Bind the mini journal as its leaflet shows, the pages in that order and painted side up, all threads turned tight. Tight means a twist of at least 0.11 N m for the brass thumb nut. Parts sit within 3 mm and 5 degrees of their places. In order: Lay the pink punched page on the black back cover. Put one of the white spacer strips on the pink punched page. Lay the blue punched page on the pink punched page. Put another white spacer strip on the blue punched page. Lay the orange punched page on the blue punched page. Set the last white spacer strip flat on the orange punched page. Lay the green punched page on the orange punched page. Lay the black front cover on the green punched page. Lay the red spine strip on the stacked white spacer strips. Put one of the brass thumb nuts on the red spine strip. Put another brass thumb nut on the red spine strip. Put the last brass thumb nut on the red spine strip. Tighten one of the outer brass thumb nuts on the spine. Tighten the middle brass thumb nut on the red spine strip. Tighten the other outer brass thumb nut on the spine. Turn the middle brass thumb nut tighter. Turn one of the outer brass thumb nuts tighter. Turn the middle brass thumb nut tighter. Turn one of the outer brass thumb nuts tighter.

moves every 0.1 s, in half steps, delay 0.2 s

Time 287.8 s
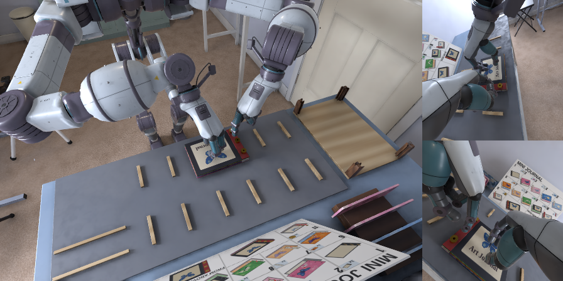C553 R495646358500600501550501413026t521535654i533581655m509581654e370610357 L531640379520596522563470572000t544404617i540364650m508450580e579605486

R500510500t500506500i500494500m500495500
R500510500t500506500i500494500m500495500 L500500500
R500510500i500495500m500495500
R500508500t500503499i500498500m500499500
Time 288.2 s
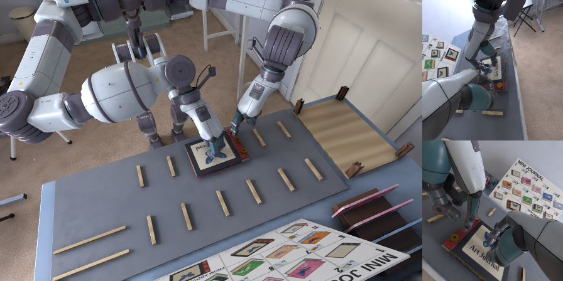C553 R495648358500600501550501413012t521542654i534574655m509575654e370611357 L531640379520596522564470571000t544404617i540364650m508450580e579605486

R500500500i500499500m500498500
hold
hold
hold
hold
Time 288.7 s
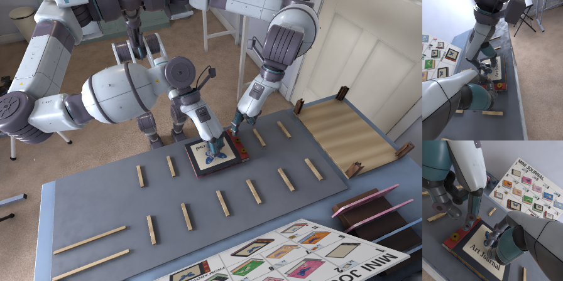C553 R495648358500600501550501413004t521546653i534571655m509571655e370611357 L531640379520596522564470571000t544404617i540364650m508450580e579605486

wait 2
R500504500
R500510500
R500514500
R499518502
R499520502
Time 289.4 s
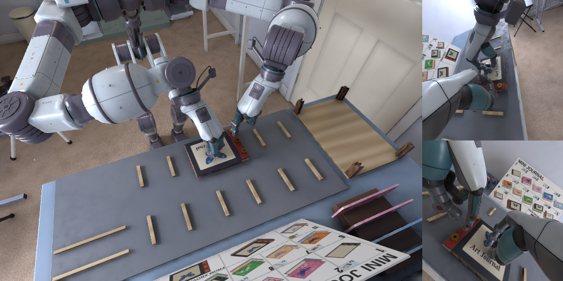C553 R496649358500600500550500413003t521546653i533570655m509571654e369612357 L531640379520596522564470571000t544404617i540364650m508450580e579605486

Rt500499501
R500520500501500503500
Rt501499501
hold
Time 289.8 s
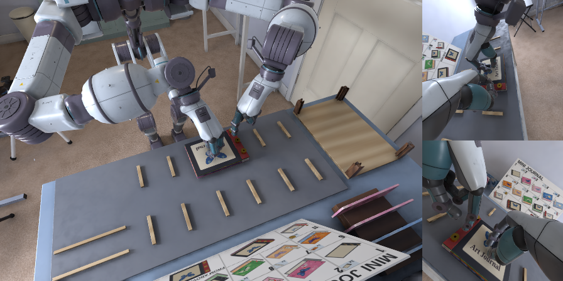C553 R496649358501600500550500413003t521547653i533570655m509571654e369612357 L531640380520596522564470571000t544404617i540364650m508450580e579605486

R498524499t501498501i501500500
R498526499 L494506498
L481512499
R500526500t500497501 L481520499
L489524498
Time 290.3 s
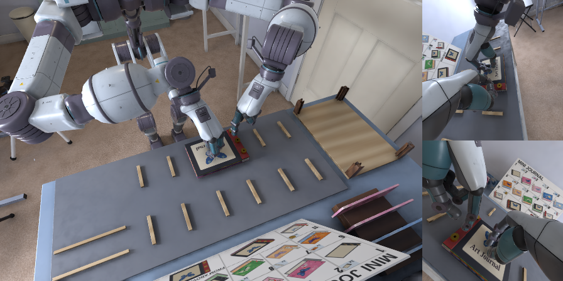C553 R495649358500600500550500413002t522547653i534570655m509571654e369612357 L530640380520596522563471571000t544404617i540364650m508450580e579605486

L497524498
Rt500496500 L500520500
Ri499500499 L499514504
L497508508
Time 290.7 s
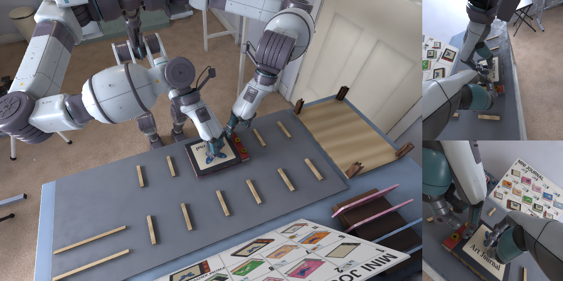C553 R495649358500600500550500413002t522547653i534570655m509571654e370612357 L527644380520595522563470571000t544404617i540364650m508450580e579607485

L498504511
R500526500t500498501m500499500 L499504509i500501500
Rt500503499i500499500m499498499 L501504506
Rt501505499i500498500m499497499 Li500502501
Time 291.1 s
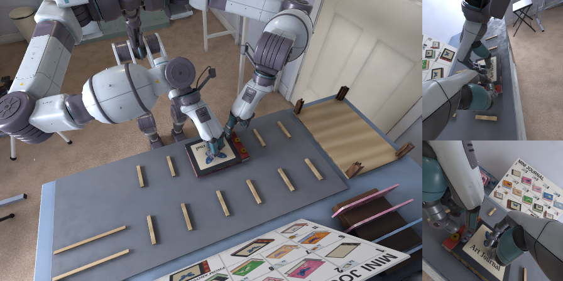C553 R496649358500600500550500413003t521546652i533570654m509570654e370612357 L526645382520596521564471572000t544404617i540363649m508450580e579608487

R498526499 L501504498
Li501503501
hold
hold
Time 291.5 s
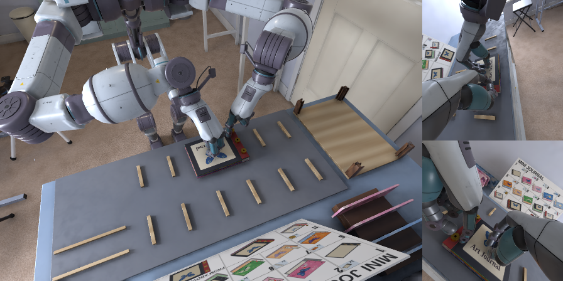C553 R496649358500600500550500413001t521547652i533569654m508568653e370612357 L526646383520596521563471572000t544404617i540363649m508450580e579608488

L501500498
L503496499i500503501
L506496499
L507498500
hold
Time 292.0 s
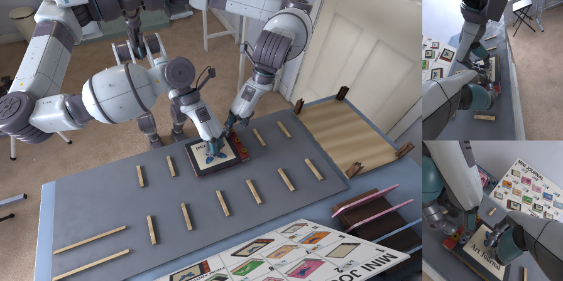C553 R496649358501600500550500413001t521547652i533569654m508568653e369612357 L526645383520596522563471572000t544404617i540364649m508450580e579608488

hold
Li500505502
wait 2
L497502508i499506503
L491502518
L495502526i500507503
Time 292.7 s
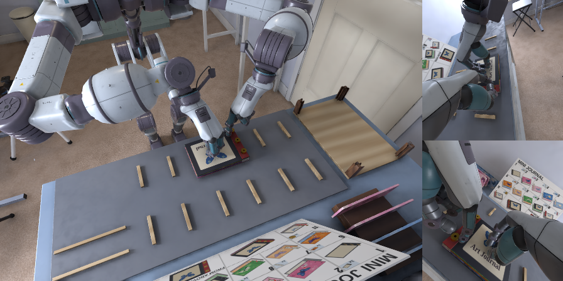C553 R496649358501600500550500413001t521547652i533569654m508568653e369612357 L527645383520595522563470571000t544404617i541362649m508450580e579608488

L503502528
L512502525i500506502
R500528500 L518502519
L524502514i500497499
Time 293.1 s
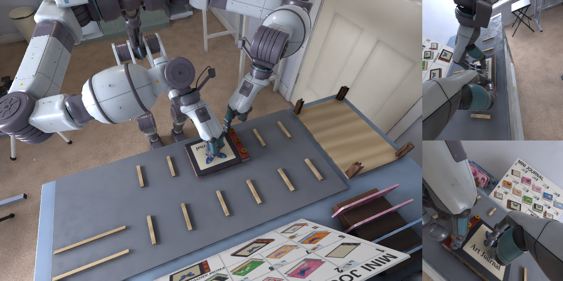C553 R495649358501600500550500413001t521547652i533569654m508568653e369612357 L525644388520596522563470571000t544404617i541366651m508450580e580608492

L529504507i500496498e506490521
L531504497i500496498
L529502488
L523502479
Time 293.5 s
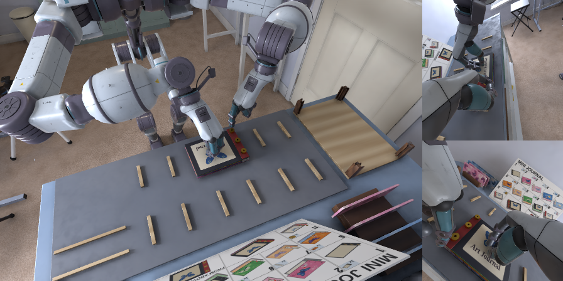C553 R496649358501600500550499413000t521548652i533569654m508568653e369612357 L530644392520596522564471571000t544404617i540366651m508450580e582607497

L519502474
L510504471
L501504469
L493502471
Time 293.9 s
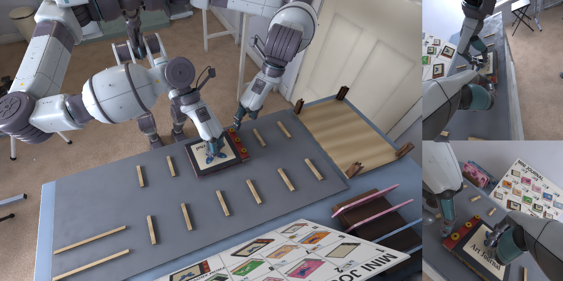C553 R496649358501600500550499413000t521548652i533569654m508568653e369612357 L534644389520596522564471571000t544404617i540364650m508450580e582606496

L489502473
L480502480
L476504486
L473504497
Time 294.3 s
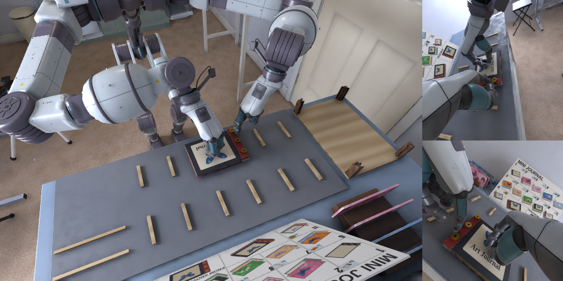C553 R496649358501600500550499413000t521548652i533569654m508568653e369612357 L533644384520596522564470571000t544404617i540364650m508450580e580607491

L473504504
L477502513
L484502521
L492504526i502502501e508492524
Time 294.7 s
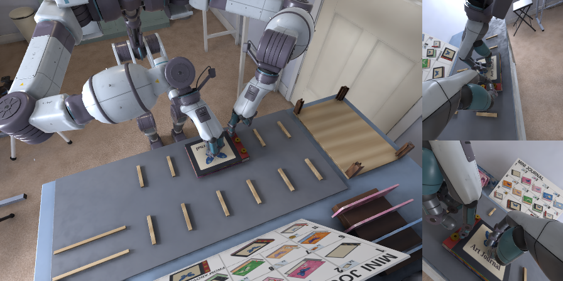C553 R496649358501600500550500413000t521548652i533569654m508568653e369612357 L528644383520596522563470572000t544404617i539363649m508450580e579608488

L501504527
L509502526i501503501
L516504523i500503501
L523504515i499501500
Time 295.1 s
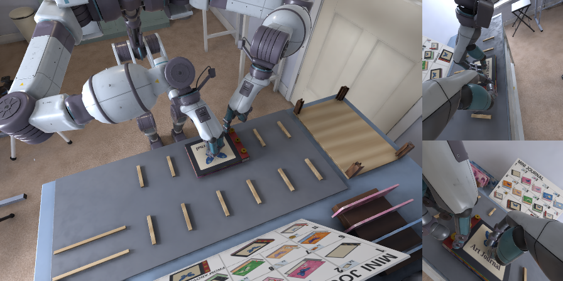C553 R496649358501600500550499413000t521548652i533569654m508568653e369612357 L525644388520596521563471572000t544404617i541362649m508450580e581607492

L529504507i499499500
L530502498
L530502491
L525504483
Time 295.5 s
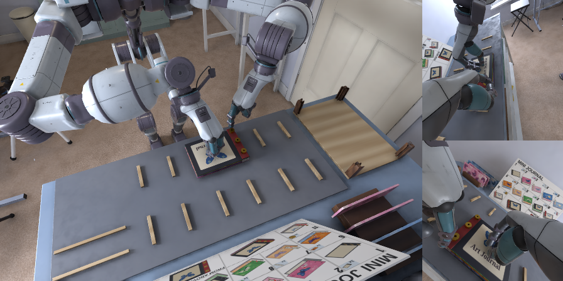C553 R496649358501600500550499413000t521548652i533569654m508568653e369612357 L529644392520596521564471571000t544404617i540365650m508450580e582606497

L521504476
L512504472
L506502470
L502502479
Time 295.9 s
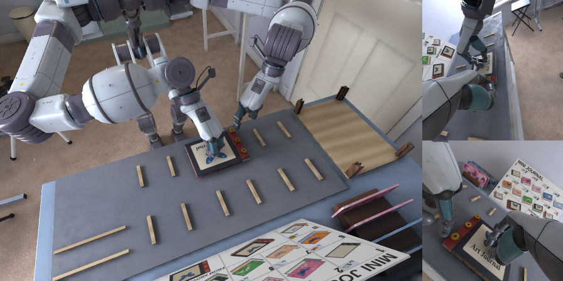C553 R496649358501600500550499413000t521548652i533569654m508568653e369612357 L534644389520596522564471571000t544404617i540364650m508450580e582606496

L502502489
hold
hold
hold
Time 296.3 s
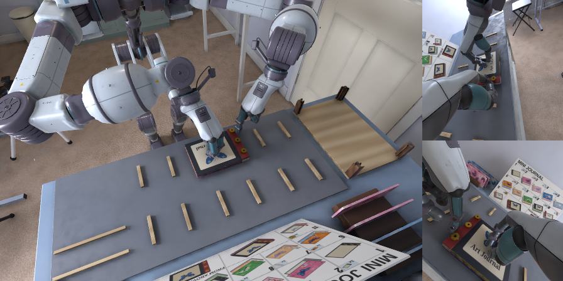C553 R496649358501600500550499413000t521548652i533569654m508568653e370612357 L535644386520596522563470571000t544404617i540364650m508450580e581607493

L502504497
L503506495
hold
L503504495
hold
L502504497
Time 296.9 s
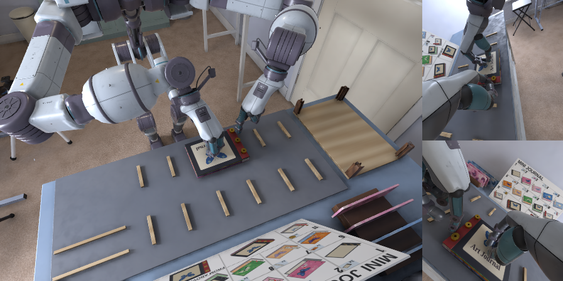C553 R496649358501600500550499413000t521548652i533569654m508568653e369612357 L535645385520596522563470571000t544404617i540364650m508450580e581607493

hold
L498504492
L496502485
L491502482500502500500
L487504484
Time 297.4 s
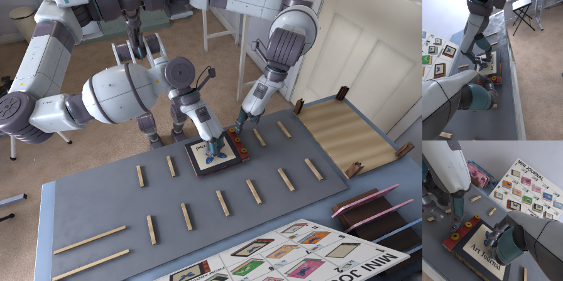C553 R496649358501600500550499413000t521548652i533569654m508568653e369612357 L535645385520596522563471571000t544404617i540364650m508450580e581607492

L486504488
L485502490
L486504493e498494492
L486504496
